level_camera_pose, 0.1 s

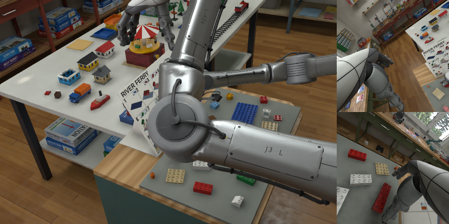R 12 863 973, 0 100 -1, -71 0 -71, 104, tips 9 -10 133, 26 112 135, 7 113 135, -11 44 72. L -66 358 765, 0 100 0, 91 0 -42, 104, tips 9 10 133, 25 -112 135, 6 -113 135, -11 -113 131. Base. Camera 957, -4 60 80, 100 6 0
R503716493500600499429500429104t500500500i500500500m500500500r500500500 L484589441500600500591500458104t500500500i500500500m500500500r500500500 B500500500

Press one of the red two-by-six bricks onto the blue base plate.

R503720493500600500430500429104
